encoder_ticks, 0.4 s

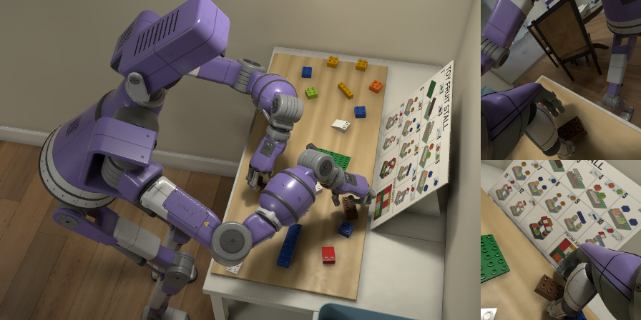R joints 98 32 -68 92 44 -73 46, 628 -83 57, 0 0 -100, 98 17 0, 54, tips 15 12 125, 24 81 125, 6 81 125, -10 40 66. L joints 81 23 -51 109 87 -93 -46, 384 -18 57, 0 0 -100, 48 88 0, 54, tips 15 -12 125, 24 -81 125, 6 -82 125, -10 -40 66. Torso joints 353. Base. Camera 507 -1076 1498, -10 61 -79, 99 10 -5
3168,2407,1275,3091,2551,1217,2575,54,15,12,125,24,81,125,6,81,125,-10,40,66,2967,2314,1463,3293,3036,994,1524,54,15,-12,125,24,-81,125,6,-82,125,-10,-40,66,353,0,0,2048

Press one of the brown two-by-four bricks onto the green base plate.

3164,2407,1275,3090,2548,1220,2576,50,15,16,125,24,77,125,6,77,125,-10,40,67,2964,2314,1462,3290,3033,995,1519,51,15,-16,125,24,-77,125,6,-78,125,-10,-40,66,353,0,0,2048
